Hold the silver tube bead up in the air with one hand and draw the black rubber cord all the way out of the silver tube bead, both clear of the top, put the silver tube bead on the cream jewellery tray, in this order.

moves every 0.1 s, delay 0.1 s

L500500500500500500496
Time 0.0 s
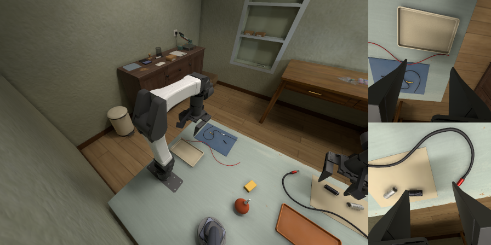C545 R642636293498600500422499562075 L505625357501600499422501562075

L508503504501505500500
L520506511501514499491
L535513520502526499500
L552520529502540499492
L566525537503551498500
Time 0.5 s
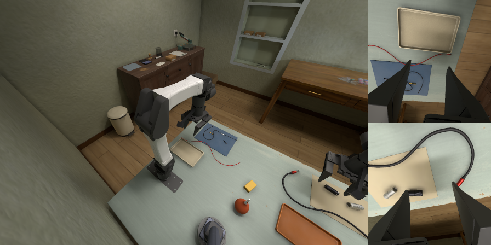C545 R642636293498600500422499562075 L508626357500600498427502569054

L572527541504558497492
L575528541504562497500
L575529541504565497491
L575530541504566498500
L575532541504567499496
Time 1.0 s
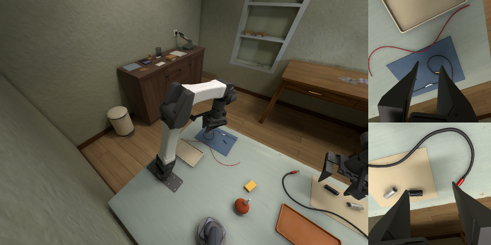C545 R642636293498600500422499562075 L530635368500600498477502597037

L576536541504565499500
L575542542504563500500
L567542538503555500500
L555537532503546500500
L540528524503534500500
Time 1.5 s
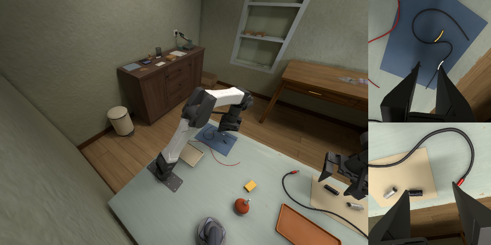C545 R642636293498600500422499562075 L553647379501600500538500593033

L526517516
hold
L511503507
L508502505502506500497
L508507503502502501500
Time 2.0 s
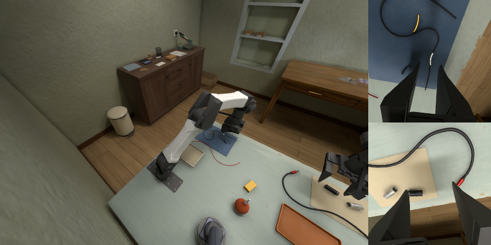C545 R642636293498600500422499562075 L560652383501600500557499582033

L509512501501499501497
L511519501501496501500
L514526502501495501500
L512532501501495501500
L508537500500496502497
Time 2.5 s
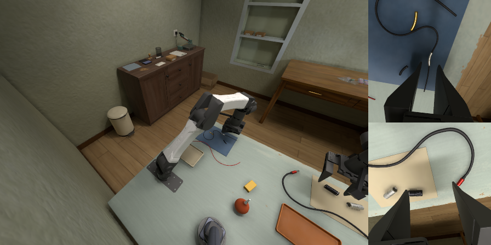C545 R642636293498600500422499562075 L561655383500600500556500583027

L504535499
L502531499500498502500
hold
L499521498
hold
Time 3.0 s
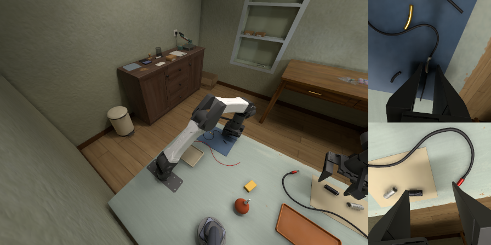C545 R642636293498600500422499562075 L562662383500600500554500584024

L500516498500500502476
hold
hold
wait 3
R491491506508495499500 L498493498500500501500
R481481513516490499494 L497471499501500499500
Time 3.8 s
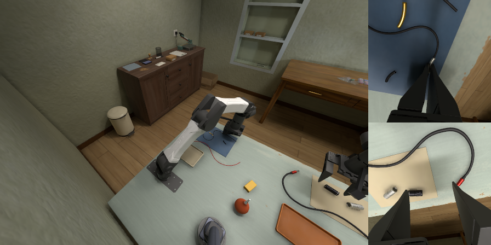C545 R642636293498600500422499562075 L563662384501600501554499584006

R467466522528483498500 L489450499500502496500
R453449530539476497495 L479431499500504493500
R444435538548471497500 L473412501502507487500
R439430542552468497496 L470399501504509482500
R438431542553467498500 L468397500505510480500
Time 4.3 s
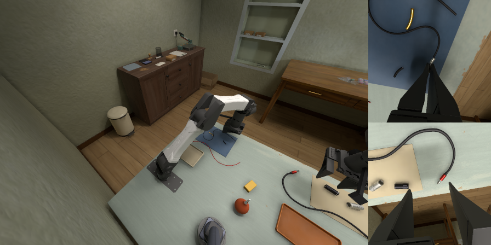C545 R633627297499598522414488550064 L561653384503600501555498584006

R437434542553466499496 L473402497505511479500
R436435542553465499500 L483408489505513479500
R436433542553465499496 L493411482505515478500
R435429542554466499500 L500409477505516476500
R433426541555466499496 L507405473506516473500
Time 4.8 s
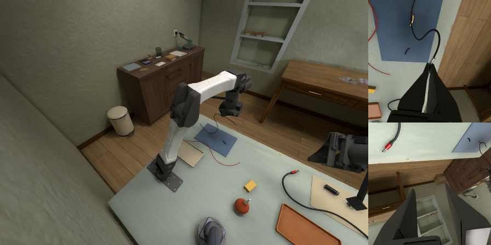C545 R614607308487573567404475509052 L553621384527596508559477578006

R430427542554467499500 L513409463507517471500
R427430544553468499500 L517417450507517470500
R426443551547472499500 L519427440506517470500
R429458557541476499497 L522434435506518471500
R440469553533482500500 L521446443504515474500
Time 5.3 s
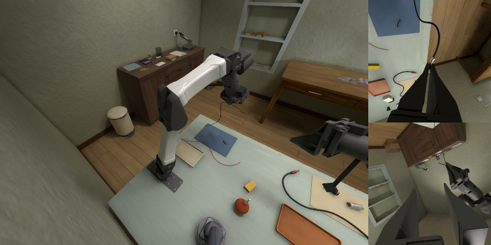C545 R592588320461533586408483464048 L556593375554584509560454566006

R454477545526487500500 L518459457503511479500
R472485533 L514472474
L510484486501503490500
L508491492
R499494507
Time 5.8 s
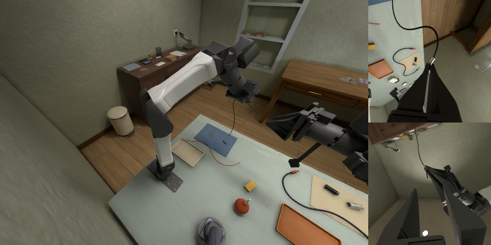C545 R576581333446511583416496446045 L560579360571570504557439555006

R500499506503501501500 L503495495499501496500
hold
hold
hold
hold
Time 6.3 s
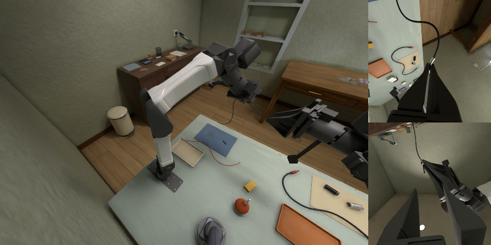C545 R575578334446506584416499445045 L561579360572569504556438555006

hold
hold
R500507503
hold
hold
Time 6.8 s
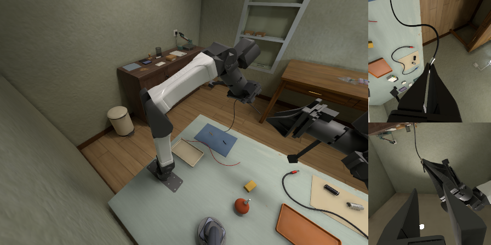C545 R575578334446506584416499445045 L561580360572569504556438555006

hold
hold
hold
hold
hold
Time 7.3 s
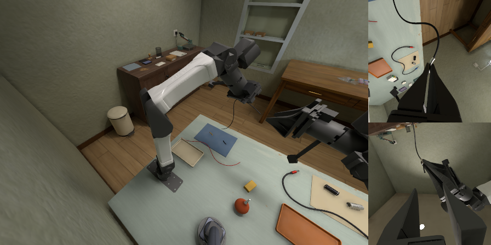C545 R575578334446506584416499445045 L561580360572569504556438555006

hold
hold
hold
hold
hold
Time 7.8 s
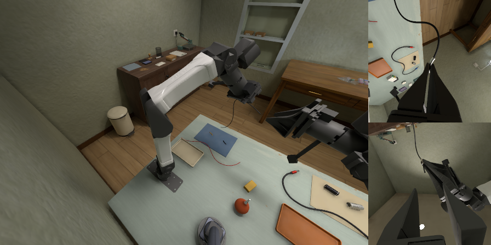C545 R575578334446506584416499445045 L561580360572569504556438555006

hold
hold
hold
hold
hold
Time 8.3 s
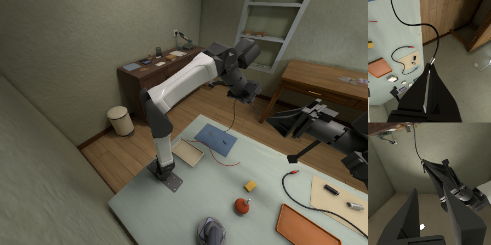C545 R575578334446506584416499445045 L561580360572569504556438555006

hold
hold
hold
hold
hold
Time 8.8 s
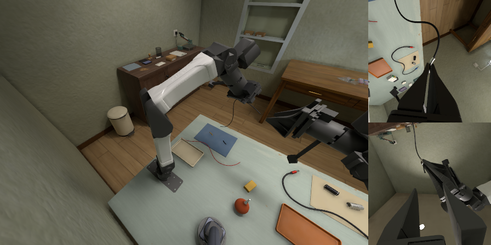C545 R575578334446506584416499445045 L561580360572569504556438555006

hold
hold
hold
hold
hold
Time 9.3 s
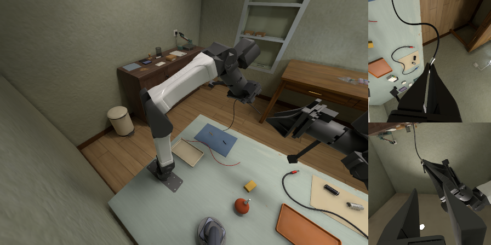C545 R575578334445506584416499445045 L561580360572569504556438555006

hold
hold
hold
hold
hold
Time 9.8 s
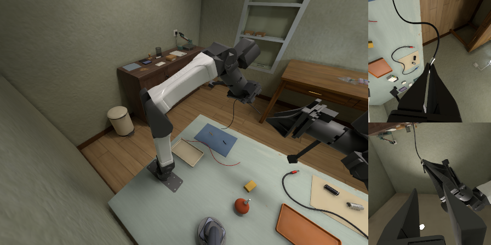C545 R575578334445506584416499445045 L561580360572569504556438555006

hold
hold
hold
hold
hold
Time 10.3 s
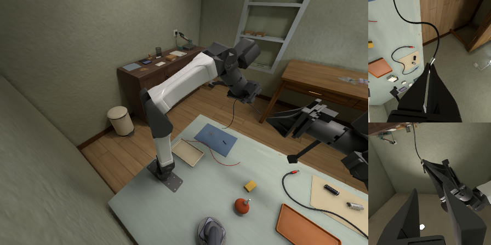C545 R575578334445506584416499445045 L561580360572569504556438555006

R496503511501500500495
R492500520502500500489
R488502530
R485503538503501500489
R484498542
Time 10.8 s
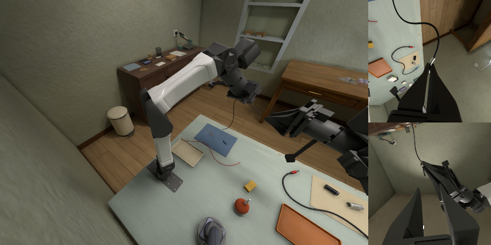C545 R574580336445506583417498445034 L561580360572569504556438555006

R483492541505502500496
R485489536
R488488530
R492488521
R496490514
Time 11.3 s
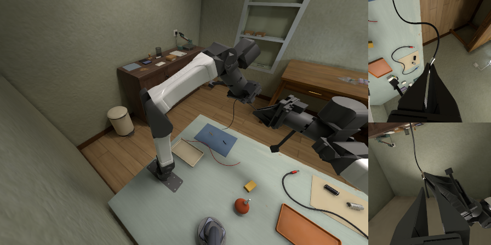C545 R568582347444507583417499444019 L561580360572569504556438555006

hold
R499491507503502500481
hold
hold
hold
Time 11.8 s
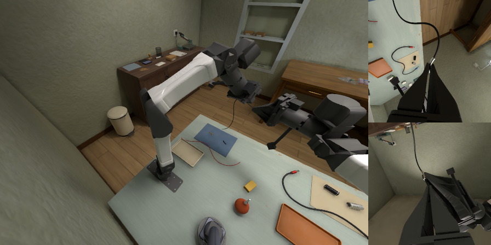C545 R567582349445506584416499445000 L561580360572569504556438555006

hold
hold
hold
hold
hold
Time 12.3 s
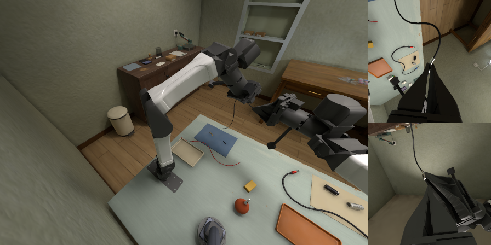C545 R567581349446506584416500446000 L561580360572569504556438555006

hold
hold
hold
hold
hold
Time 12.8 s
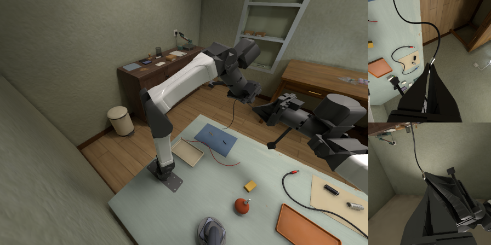C545 R567581350446506584416500446000 L561580360572569504556438555006

hold
hold
hold
hold
hold
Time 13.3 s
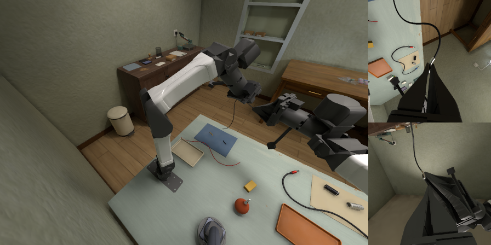C545 R567581350446506584416500446000 L561580360572569504556438555006

hold
hold
hold
hold
hold
hold
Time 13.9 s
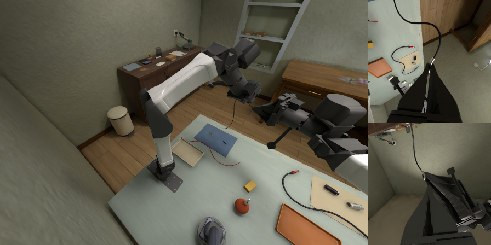C545 R567581350446506584416500446000 L561580360572569504556438555006

hold
hold
hold
hold
hold
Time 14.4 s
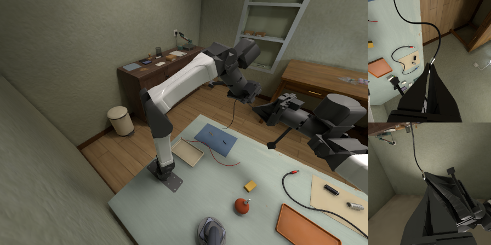C545 R567581350446506584416500446000 L561580360572569504556438555006

hold
R504490500501502500500 L494502502499498498500
R510486494499504500500 L486512507497495498500
R517477489499507499500 L475525514495491500500
R524468484498510498500 L466536519493487500500
R528460479498511497500 L460541525493484501500
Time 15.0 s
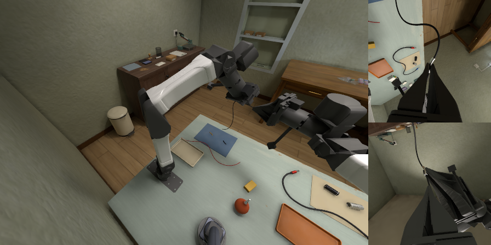C545 R568581350447507584415499447000 L559583360571570504556440557006

R532454478499513496500 L459544526493483500500
R533453478499513496500 L460546526493483500500
R533456478498513496500 L459549527493482501500
R532463479496513496500 L460550527493482501500
R532470480494513497500 L461549527493483501500
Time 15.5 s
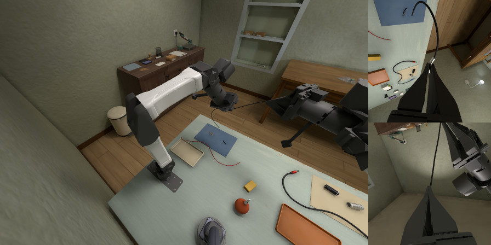C545 R576570345456509589410500455000 L544599369566574510547448572006

R533475482493514497500 L460550528493483501500
R533479483492513497500 L460549528494484501500
R532483485491513497500 L462550527494485501500
R531487487490512497500 L465550526494486501500
R527493491490511497500 L472543523495489501500
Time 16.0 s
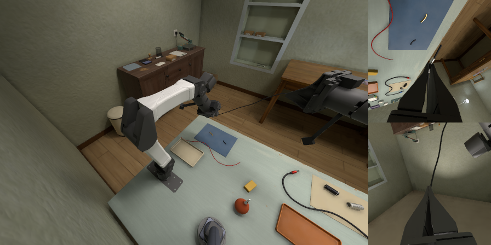C545 R585560340467514593406501466000 L530618377559580515534459584006

R522501494490509498500 L480534519497492500500
R516509496 L490523514
hold
hold
L502506504500501499500
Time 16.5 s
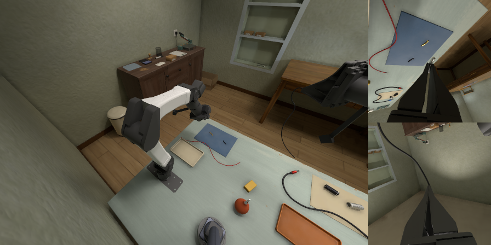C545 R591555337475519595403501474000 L521629383555582518525464590006

hold
hold
hold
hold
hold
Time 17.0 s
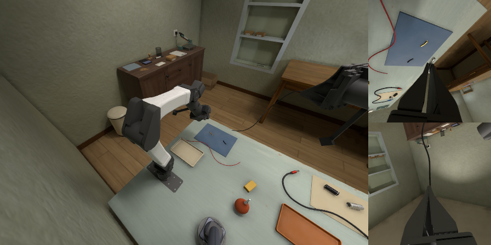C545 R591557337475522594403500475000 L521630383555582518525463590006

hold
hold
hold
hold
hold
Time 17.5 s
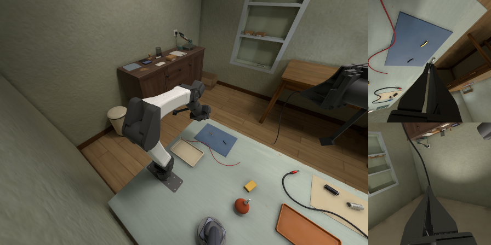C545 R591557337475522594403500475000 L521630383555582518525463590006

hold
hold
hold
hold
hold
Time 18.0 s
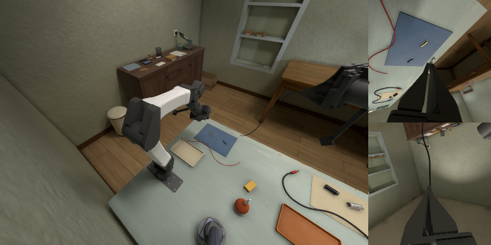C545 R591557337475522594403500475000 L521630383555582518525463590006

hold
hold
hold
hold
hold
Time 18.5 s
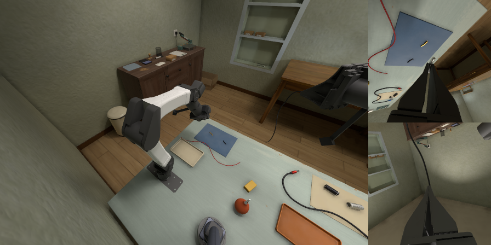C545 R591557337475522594403500475000 L521630383555582518525463590006

hold
hold
hold
hold
hold
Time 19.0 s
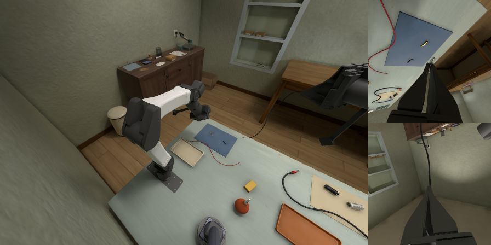C545 R591557337475522594403500475000 L521630383555582518525463590006

hold
hold
hold
hold
hold
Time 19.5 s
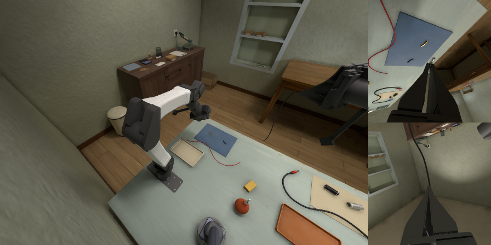C545 R591557337475522594403500475000 L521630383555582518525463590006

hold
hold
hold
hold
hold
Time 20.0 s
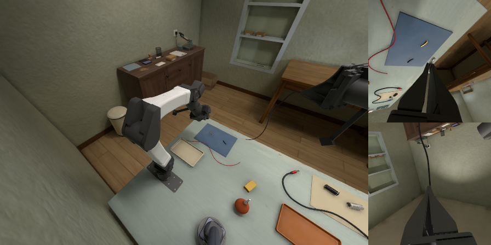C545 R591557337475522594403500475000 L521630383555582518525463590006

hold
hold
hold
hold
hold
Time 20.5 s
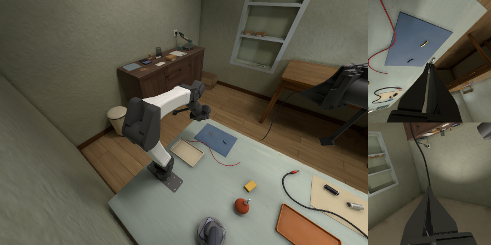C545 R591557337475522594403500475000 L521630383555582518525463590006

hold
hold
hold
hold
hold
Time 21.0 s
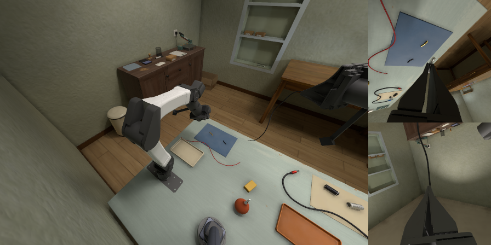C545 R591557337475522594403500475000 L521630383555582518525463590006

hold
hold
hold
hold
hold
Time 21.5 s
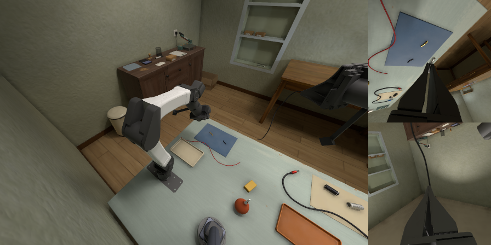C545 R591557337475522594403500475000 L521630383555582518525463590006

hold
hold
hold
hold
hold
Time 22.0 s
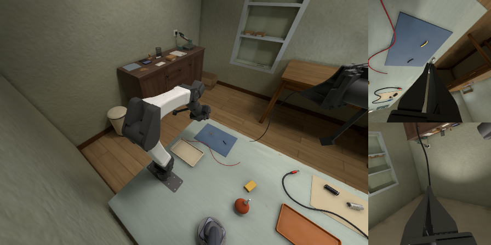C545 R591557337475522594403500475000 L521630383555582518525463590006

hold
hold
hold
hold
hold
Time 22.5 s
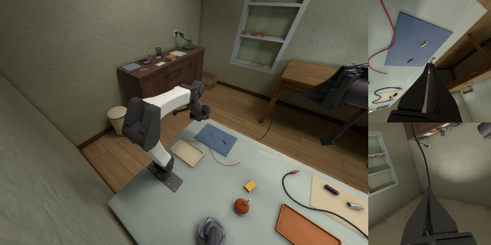C545 R591557337475522594403500475000 L521630383555582518525463590006

hold
hold
hold
hold
hold
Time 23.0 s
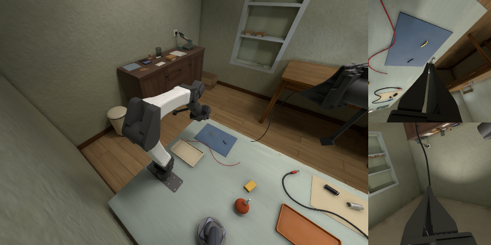C545 R591557337475522594403500475000 L521630383555582518525463590006

hold
hold
hold
hold
hold
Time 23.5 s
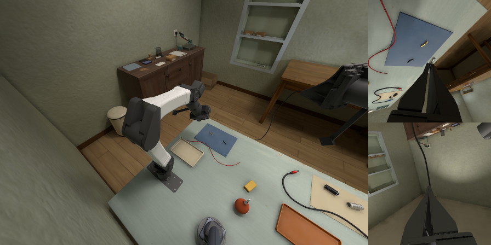C545 R591557337475522594403500475000 L521630383555582518525463590006

hold
hold
hold
hold
hold
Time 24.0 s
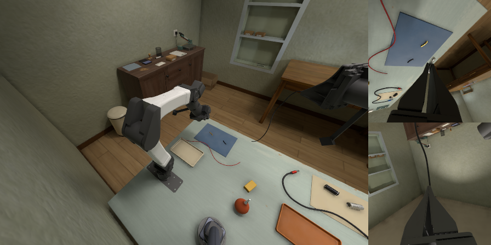C545 R591557337475522594403500475000 L521630383555582518525463590006

hold
hold
hold
hold
hold
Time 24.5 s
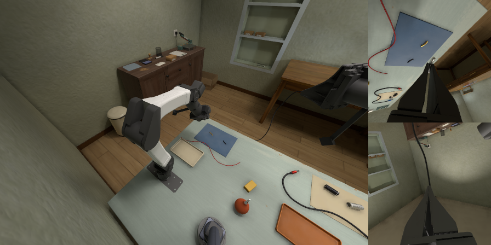C545 R591557337475522594403500475000 L521630383555582518525463590006

R501514509495502498500 L497507494498502503500
R498528519491504497500 L492509486497503508500
R496548533485507496500 L486511477497505512500
R496568542479510496500 L480514468496506517500
R502590534471512494500 L475516461495507521500
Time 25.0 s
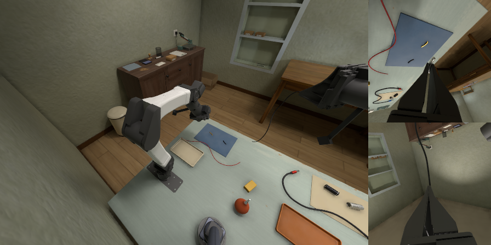C545 R591559339477525594403500476000 L521630383554582518526464590006

R513603516465513493500 L472517457495507523500
R526601489464513493500 L469517457495506524500
R535591464464513493500 L468517458494505524500
R535587447464511494500 L467517459494505525500
R533585438463510494500 L467516459494504525500
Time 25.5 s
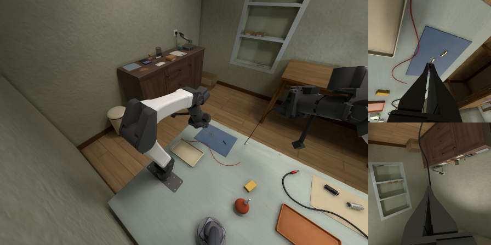C545 R592587347488553584401499486000 L516634371538592510539474588006

R527584433463509495500 L467516460495504524500
R519583432462507495500 L468517462496504523500
R510584432462507497500 L473520468498503520500
R504586433461507498500 L479524475500502516500
R500588433461507498500 L483528481500501513500
